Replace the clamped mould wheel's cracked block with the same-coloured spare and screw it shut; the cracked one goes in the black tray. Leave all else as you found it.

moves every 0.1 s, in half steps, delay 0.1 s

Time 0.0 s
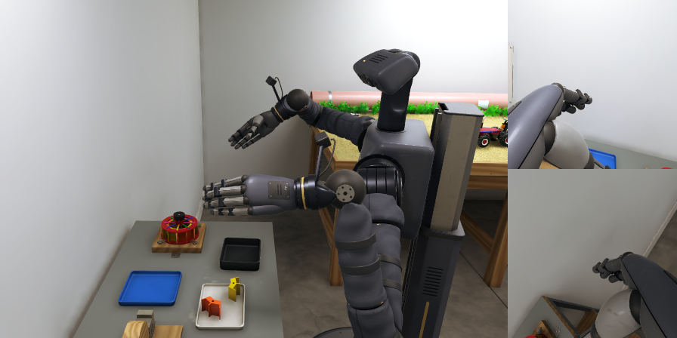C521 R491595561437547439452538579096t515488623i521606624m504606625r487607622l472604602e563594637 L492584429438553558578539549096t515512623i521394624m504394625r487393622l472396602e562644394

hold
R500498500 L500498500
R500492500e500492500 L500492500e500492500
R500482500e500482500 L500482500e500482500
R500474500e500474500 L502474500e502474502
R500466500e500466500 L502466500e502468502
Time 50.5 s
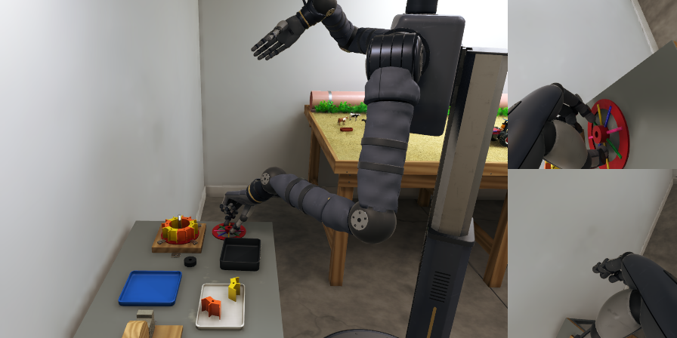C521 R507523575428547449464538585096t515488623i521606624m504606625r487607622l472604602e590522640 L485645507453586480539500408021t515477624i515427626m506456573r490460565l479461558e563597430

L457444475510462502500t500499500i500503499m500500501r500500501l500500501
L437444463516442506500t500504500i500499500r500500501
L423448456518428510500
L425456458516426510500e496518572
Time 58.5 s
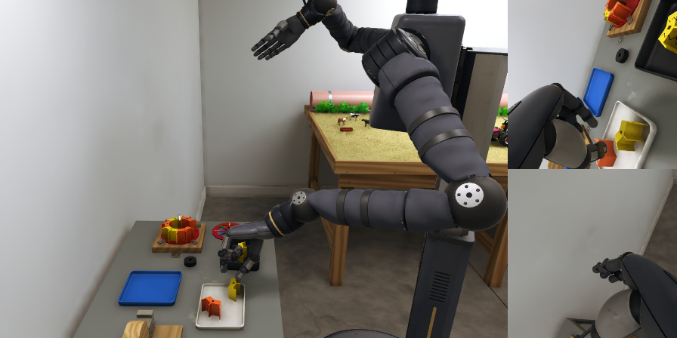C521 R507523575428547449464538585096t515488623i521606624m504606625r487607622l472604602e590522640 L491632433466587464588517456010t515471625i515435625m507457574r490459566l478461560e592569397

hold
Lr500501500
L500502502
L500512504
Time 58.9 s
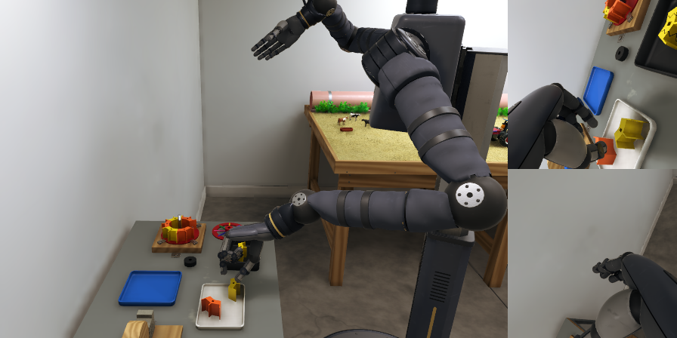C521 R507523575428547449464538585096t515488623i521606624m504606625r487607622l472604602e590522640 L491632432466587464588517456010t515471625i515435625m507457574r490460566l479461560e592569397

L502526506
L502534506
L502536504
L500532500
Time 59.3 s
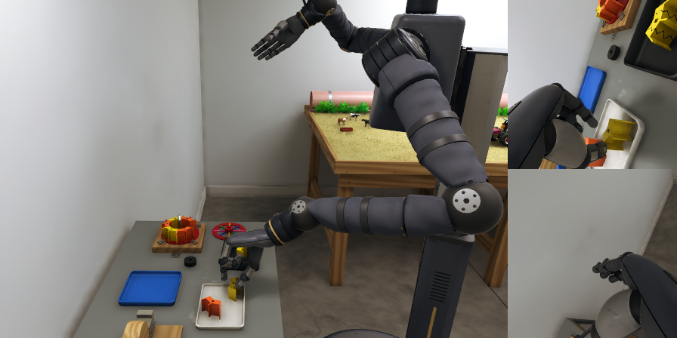C521 R507523575428547449464538585096t515488623i521606624m504606625r487607622l472604602e590522640 L491637433466587464588517456010t515471625i515435625m507457574r490460566l479461560e593572399

L500526500
L500516500
hold
hold
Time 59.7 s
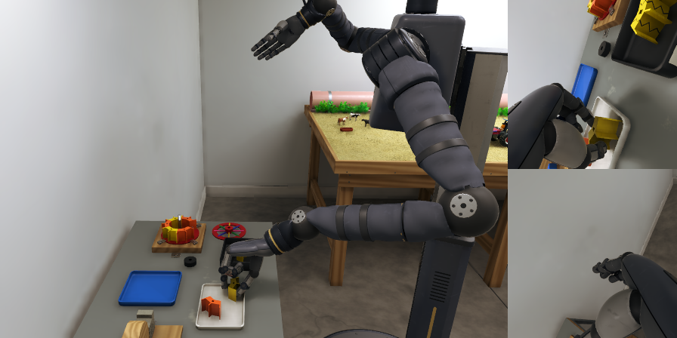C521 R507523575428547449464538585096t515488623i521606624m504606625r487607622l472604602e590522640 L491642433466587464588517456010t515471625i515435625m507457574r490460566l479461560e594576403

hold
Lt500493500i500505500
hold
Li500505500
Lt500496500i500506500
Lt501495498i501505498l500500499
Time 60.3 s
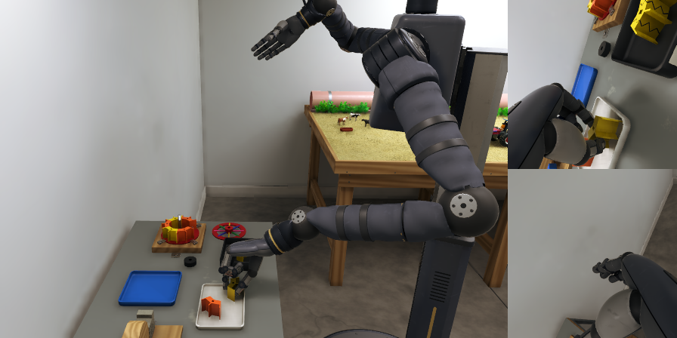C521 R507523575428547449464538585096t515488623i521606624m504606625r487607622l472604602e590522640 L491642433466587464588517456002t515465625i515439626m507457574r490460566l479461560e594576403

Lt501490497i501509497m500500497r500499498l500500498
Lt502487495i502511495r500500497l501500497
Lt501487495i502511496m500500497r500500497
L500488502t501487495i502512496m500500497r500500497l501499497
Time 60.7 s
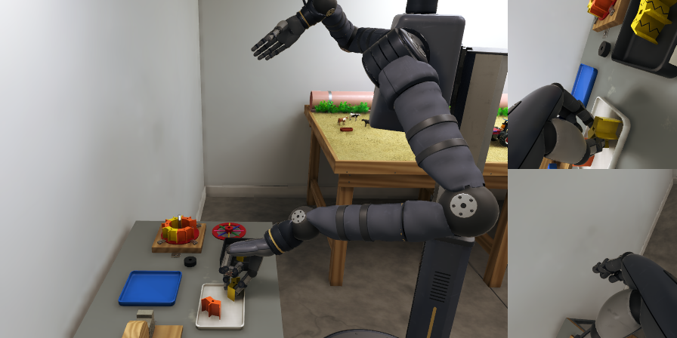C521 R507523575428547449464538585096t515488623i521606624m504606625r487607622l472604602e590522640 L491642433466587464588517456000t515464624i516442625m507457572r490460564l479461558e594576402

L498468504t501487496m500500497r500500497
L488454522m500500497r500500497l500500498
L473452555500498500500m500500497r500500497l500500498
L456458587500494500500
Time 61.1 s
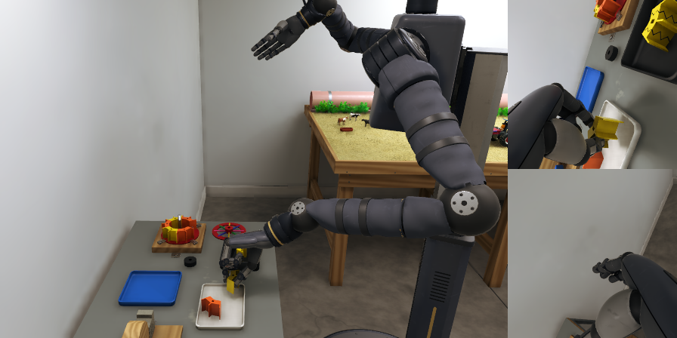C521 R507523575428547449464538585096t515488623i521606624m504606625r487607622l472604602e590522640 L490637435466587464588517456000t515463624i516442625m507456569r490460561l479460555e592574401

L446468607500494500500m500500497r500499497l500499498
L443474617500494500500e418574576
L441476619500494500500m500500497l500499498
L441476617500494500500
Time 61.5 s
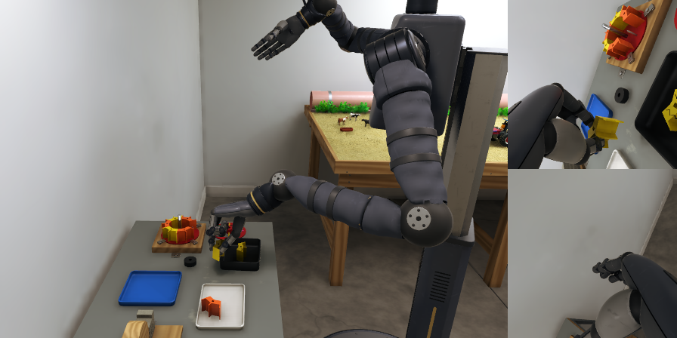C521 R507523575428547449464538585096t515488623i521606624m504606625r487607622l472604602e590522640 L479629457467587463590517460000t515463624i516442625m507456565r491459558l479460553e577588412

L443476617500494500500m500499498r499499499l500499499
L445478613500494500500
L446484607500494502500
L460502581r500498499
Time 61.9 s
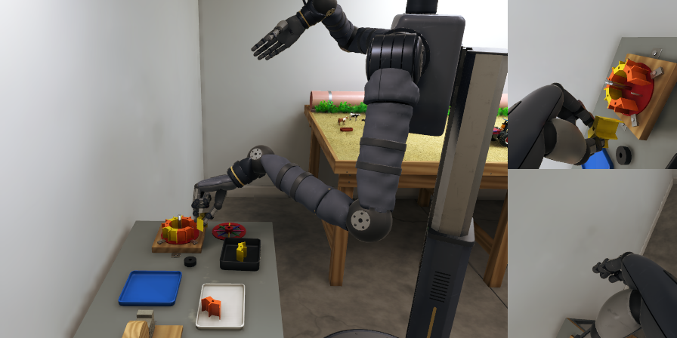C521 R507523575428547449464538585096t515488623i521606624m504606625r487607622l472604602e590522640 L467624482470587461592516465000t515463624i516442625m507456563r490458557l478459551e560599436

L483524538502498500500
L496530506
L502516496
hold
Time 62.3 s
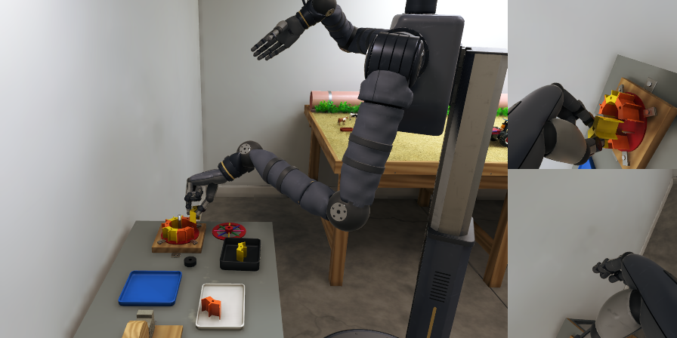C521 R507523576428547449464538585096t515488623i521606624m504606625r487607622l472604602e590522640 L461628493470587460593516467000t515463624i516442625m507455563r490457556l478459551e555600448

hold
hold
L498506500502490496500
L498512496504480492500
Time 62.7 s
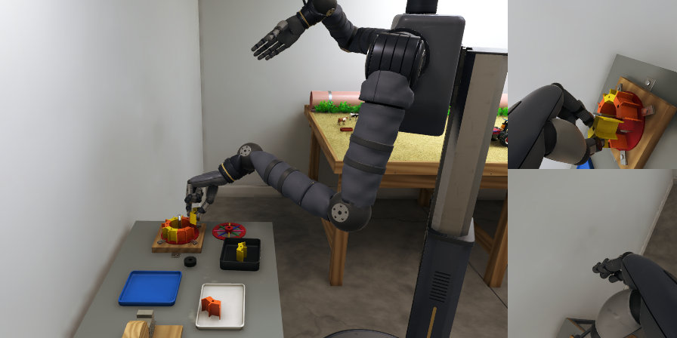C521 R507523575428547449464538585096t515488623i521606624m504606625r487607622l472604602e590522640 L462628493470587460593517467000t515463624i516442625m507455563r490457556l478459551e555601448

L498512498502484494500
L496512500
L494510500
L492504498
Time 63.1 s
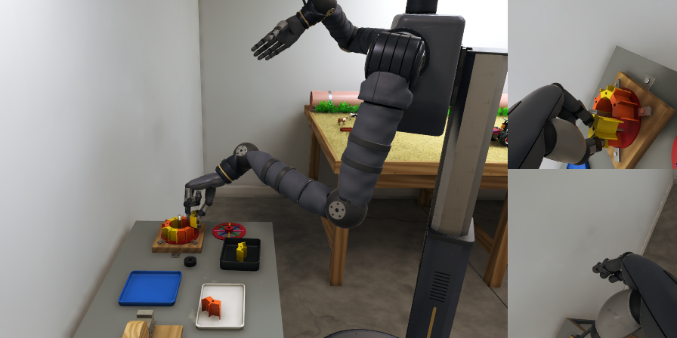C521 R507523575428547449464538585096t515488623i521606624m504606625r487607622l472604602e590522640 L461631493478588459596513476000t515463624i516442625m507455563r490457556l478459551e554601452

L494502498
L496504498
L498506500
L500508500
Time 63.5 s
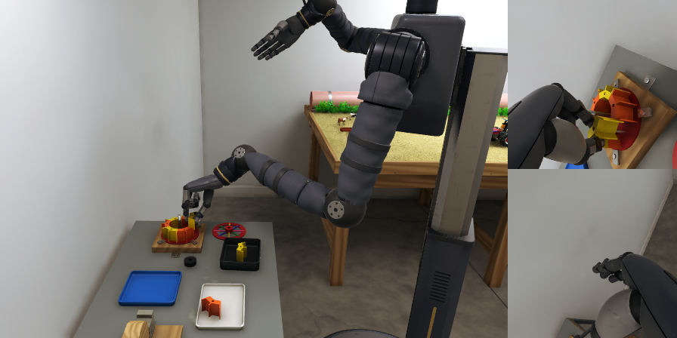C521 R507523575428547449464538585096t515488623i521606624m504606625r487607622l472604602e590522640 L460632492478588459596513476000t515463624i516442625m507455563r490457556l478459551e554601453

L500508500
L500508500
L500506500
hold
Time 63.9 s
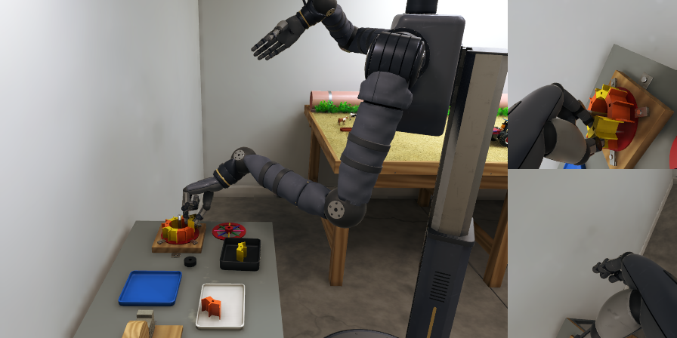C521 R507523575428547449464538585096t515488623i521606624m504606625r487607622l472604602e590522640 L460634492477588459596514476000t515463624i516442625m507455563r490457556l478459551e554601453

hold
hold
L500508500
L500518500e498500496
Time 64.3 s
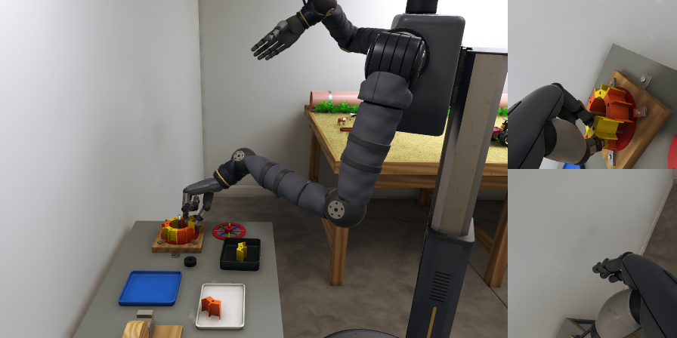C521 R507523575428547449464538585096t515488623i521606624m504606625r487607622l472604602e590522640 L460634492477588459596514476000t515463624i516442625m507455563r490457556l478459551e554601453

L502520500e498500496
L500518500
L500512500
hold
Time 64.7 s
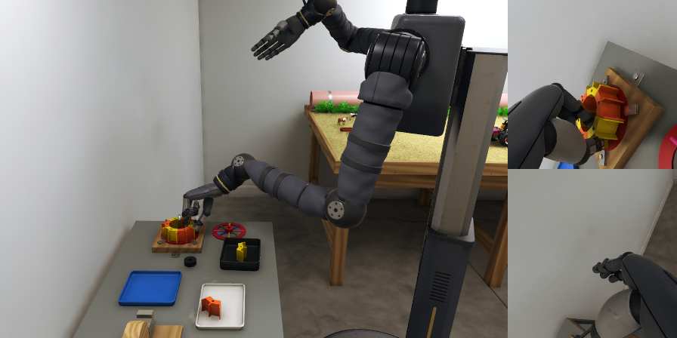C521 R507523575428547449464538585096t515488623i521606624m504606625r487607622l472604602e590522640 L460639492477588459596514476000t515463624i516442625m507455563r490457556l478459551e554601452

hold
Lt501494498i501506498
Lt500501500i500501500
Lt500502500i500499500
Lt500503500i500497500
Lt500503500i499496500
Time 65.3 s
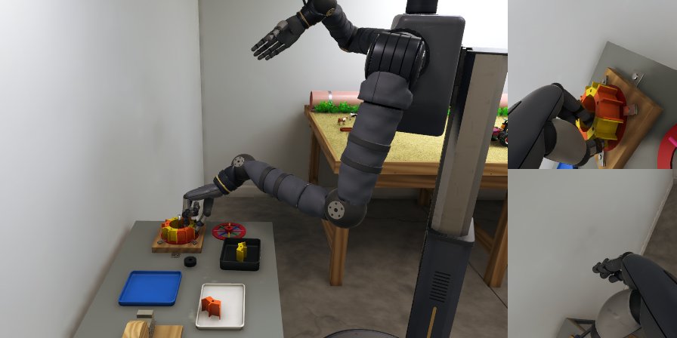C521 R507523575428547449464538585096t515488623i521606624m504606625r487607622l472604602e590522640 L460639492477588459596514476002t514465624i516440625m507455563r490457556l478459551e554601452

Lt500506500i499495500m500500502r500501502l500501502
Lt501505500i500497500m500503504r500504503l500501504
Lm499501507r500501505l500501503
Lm499500504r500501503l501501505
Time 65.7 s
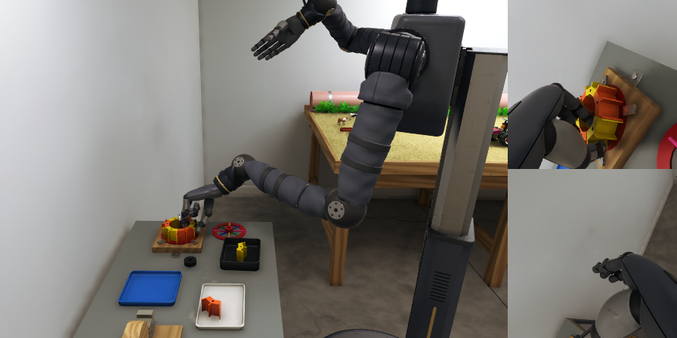C521 R507523575428547449464538585096t515488623i521606624m504606625r487607622l472604602e590522640 L460639492477588459596514476009t515471624i515436625m507457566r490459558l478460554e554601452

Lm500500503r500499505l501501504
L500490500i499500500m500500502l501501504
L500474500r500499503l500500502
L512462508500512498500m500500502r500500502l500500501
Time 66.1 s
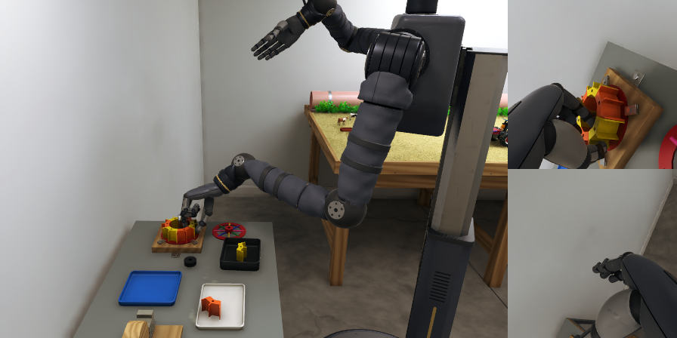C521 R507523575428547449464538585096t515488623i521606624m504606625r487607622l472604602e590522640 L460637492477588459596514476010t515471624i515435625m506457570r490459564l479461559e554601452

L534460517496534496500m500500502l500500501
L559474529492556494500m500500502
L577498538490574494500m500500502r500501501
L585514542488584494500
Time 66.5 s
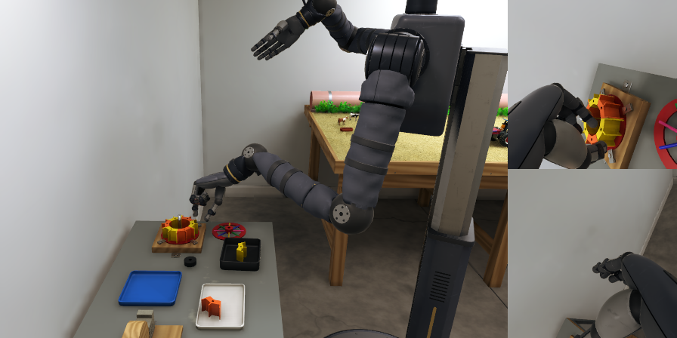C521 R507523575428547449464538585096t515488623i521606624m504606625r487607622l472604602e590522640 L468631498468588464585509448010t515471624i515435625m506457572r490459565l478461560e556600444

L585518540486584496500m500499502e484460404
L569520532488568496500
L544522521494544498500
L522518512498524498500
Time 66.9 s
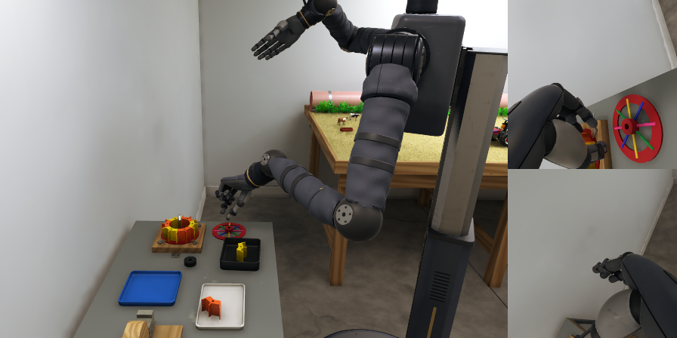C521 R507523575428547449464538585096t515488623i521606624m504606625r487607622l472604602e590522640 L484634506454586477545501411010t515471624i515435625m507457574r490460566l479461560e554593426

hold
hold
L500500500
hold
L498508500t500507500i500493500
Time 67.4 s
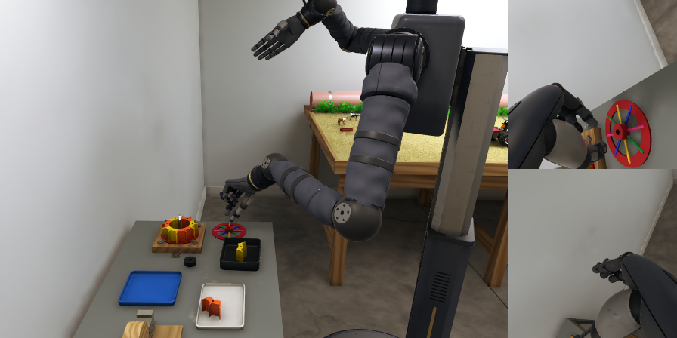C521 R507523575428547449464538585096t515488623i521606624m504606625r487607622l472604602e590522640 L486636507453586480539500408010t515471624i515435625m507457574r490460566l479461560e553592423

L498520502500498500500
L498530502
L500536502500498500500
L500536500
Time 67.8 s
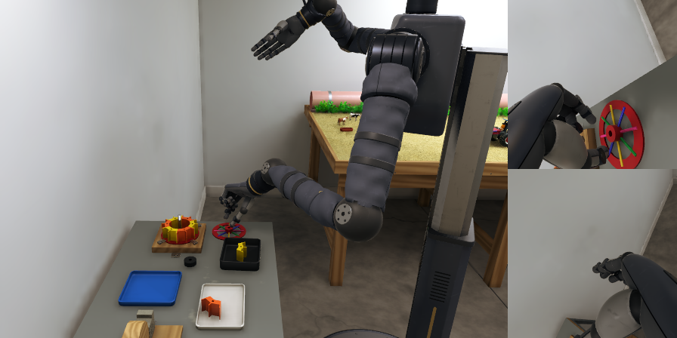C521 R507523575428547449464538585096t515488623i521606624m504606625r487607622l472604602e590522640 L485641507453586479540500408020t515478624i515428626m507456574r490460566l479461560e554593424

L500530500
L500520500
hold
L500502500
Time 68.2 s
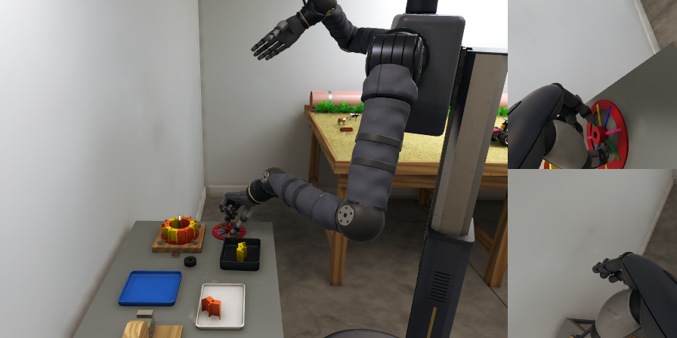C521 R507523575428547449464538585096t515488623i521606624m504606625r487607622l472604602e590522640 L485646507453586479540500409021t515478624i515428626m507456574r490460566l479461560e555594426

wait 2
Lt500495500i500505500
hold
Lt500495500i500506500
Lt500496500i500506500
